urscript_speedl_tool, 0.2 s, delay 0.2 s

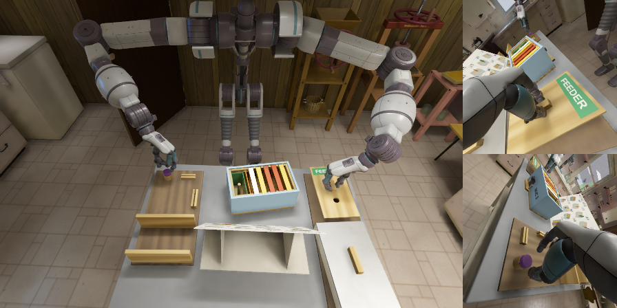R -306 856 715, -13 94 -32, 91 -1 -42, 21, tips 29 25 154, 30 91 155, 8 42 102. L 436 861 623, 2 100 -5, 100 -2 1, 14, tips 21 -42 155, 31 -76 157, 6 -76 159. Base. Camera 954, 0 73 68, 100 0 0

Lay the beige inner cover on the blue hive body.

speedl(in_tool([0.000, 0.000, 0.000, 0.00, 0.00, 0.00]), a=5) # right
rq_move(210) # right
set_thumb([0.000, 0.000, 0.000]) # right
set_index([0.000, 0.000, 0.000]) # right
set_middle([0.000, 0.000, 0.000]) # right
speedl(in_tool([-0.001, -0.114, -0.153, -0.04, 0.00, -0.56]), a=5) # left
rq_move(255) # left
set_thumb([0.000, 0.000, 0.000]) # left
set_index([0.000, 0.000, 0.000]) # left
set_middle([0.000, 0.000, 0.000]) # left
set_base([0.000, 0.000, 0.00])
